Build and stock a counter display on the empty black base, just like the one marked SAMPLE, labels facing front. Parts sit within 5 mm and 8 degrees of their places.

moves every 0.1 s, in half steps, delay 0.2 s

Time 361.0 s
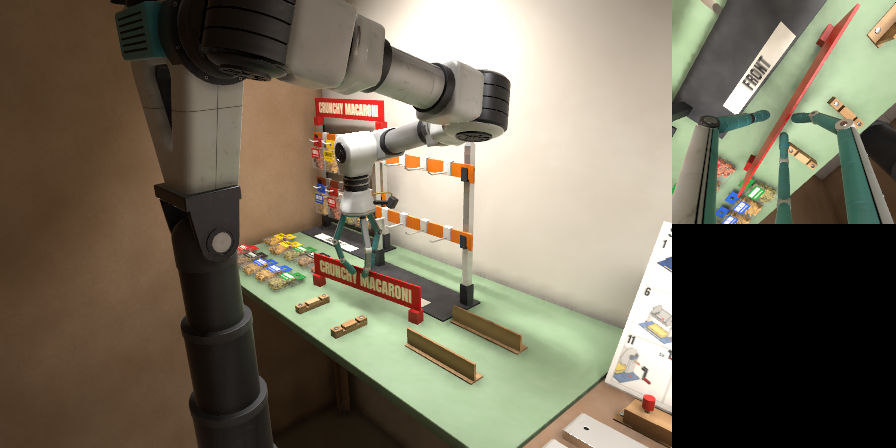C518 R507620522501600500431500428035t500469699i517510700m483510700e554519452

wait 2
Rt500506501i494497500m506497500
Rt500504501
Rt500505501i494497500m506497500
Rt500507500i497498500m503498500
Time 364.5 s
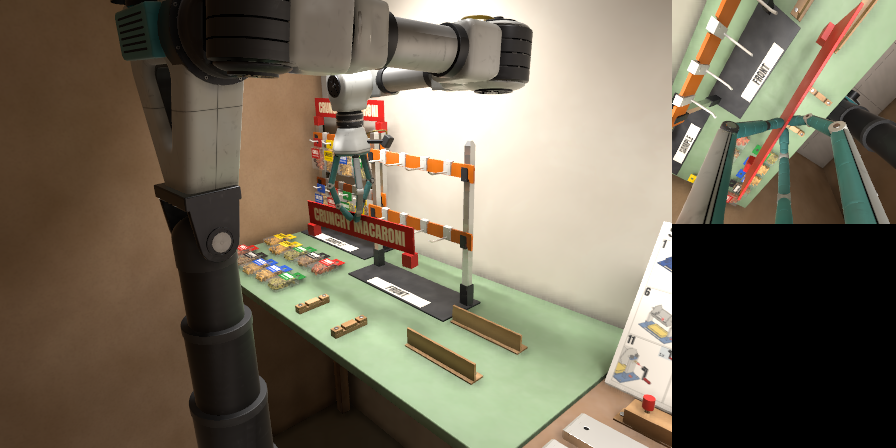C518 R506581519500600500427500432006t500494699i510506700m490506700e560499450

R553344531500506500500
R559346536499506499500
R566350540497506500500
R573356547497506500500
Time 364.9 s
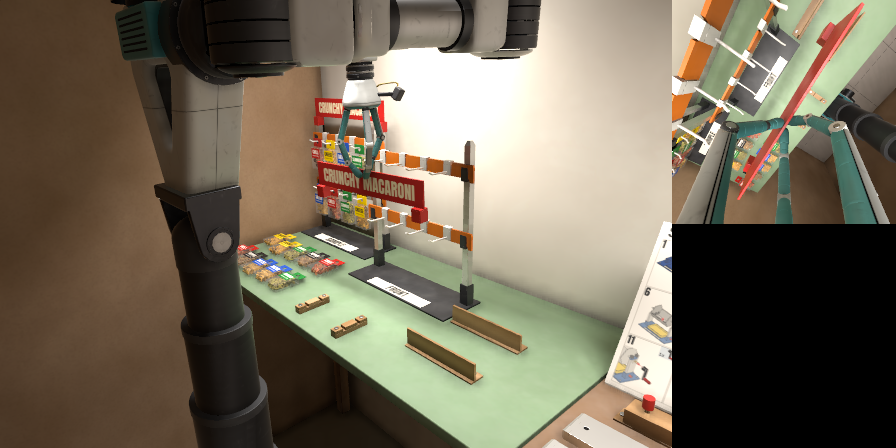C518 R513556522500600500425500434006t500494699i510506700m490506700e562487449

R579364552500506500500
R584372556500506500500
R582386555500506500500
R575402551500506500500
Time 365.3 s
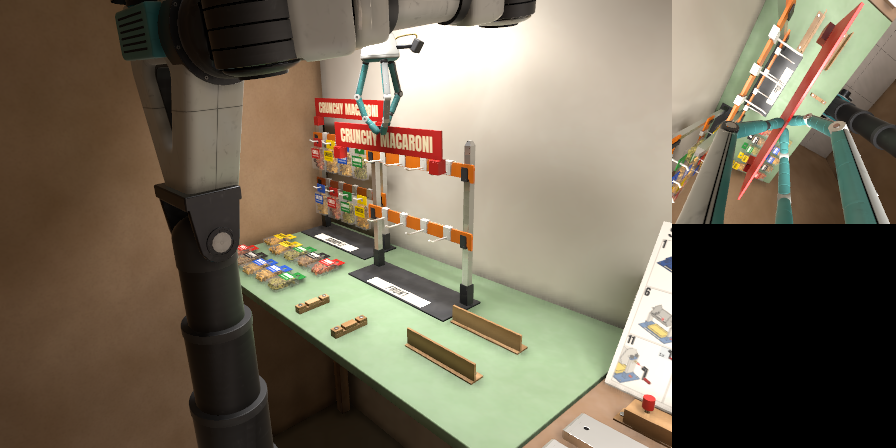C518 R525534529499600499422499437006t500494699i510506700m490506700e560475450

R561426543
R547448534501504499500
R535476526
R530498521
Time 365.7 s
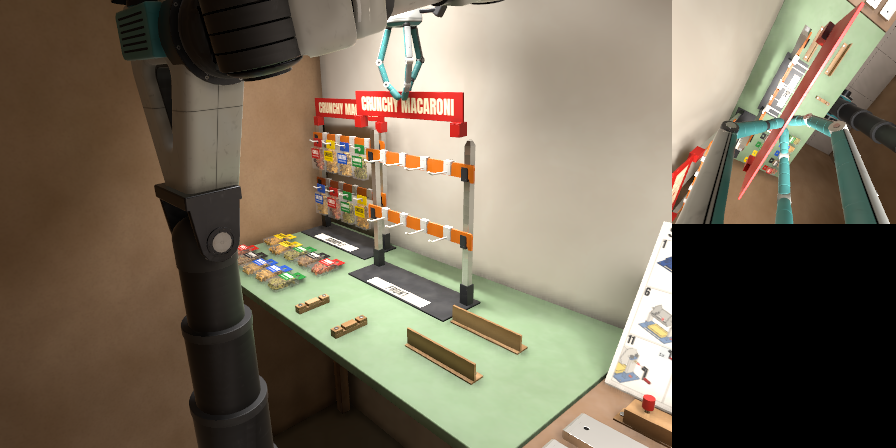C518 R537518538498600499421498439006t500494699i510506700m490506700e556467454

R522518517
R515528513
R509524508
R502514504
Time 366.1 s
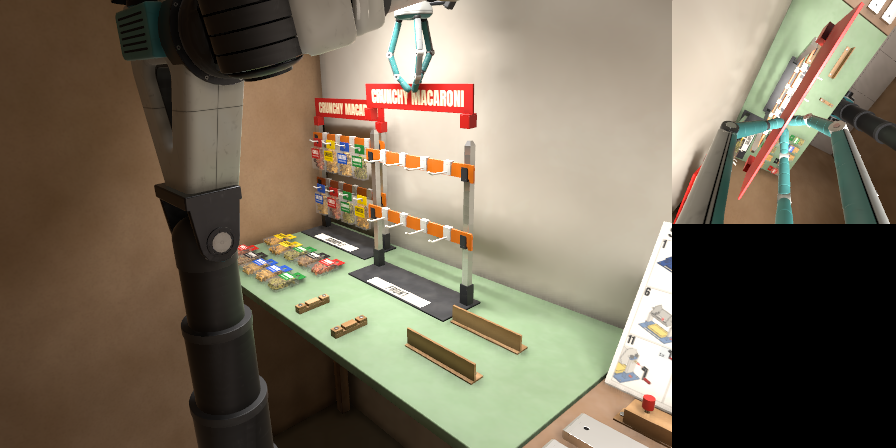C518 R543516542499600499420498440006t500494699i510506700m490506700e555465457

hold
hold
hold
hold
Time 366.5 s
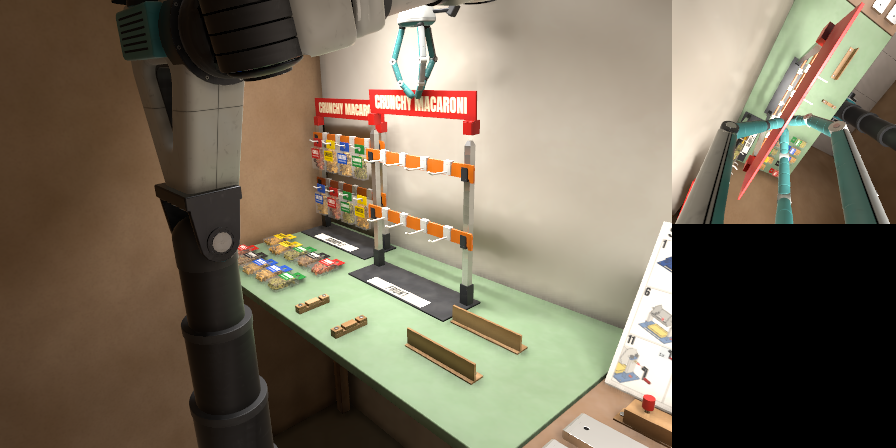C518 R545519543499600499420499440006t500494699i510506700m490506700e555467457

R497506500497500503500
R497516500495500506500
R497522500
R497524500
R497526500499500501500
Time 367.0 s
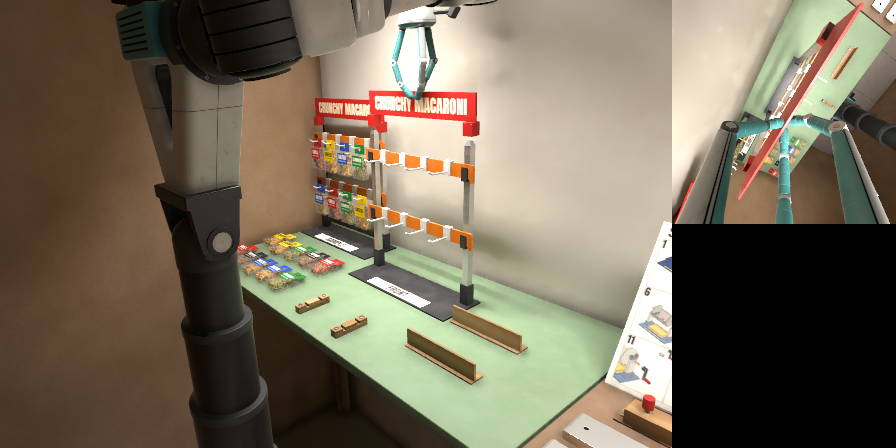C518 R544520543498600498420497440006t500494699i510506700m490506700e555468458

R497528500
R499532501
R500532503
R499522501
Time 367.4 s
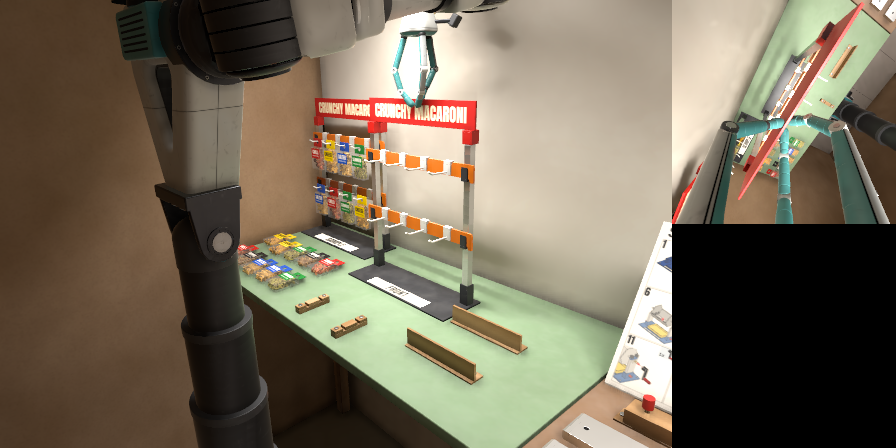C518 R545525542496600497420495440006t500494699i510506700m490506700e555470458

hold
R497502500
hold
hold
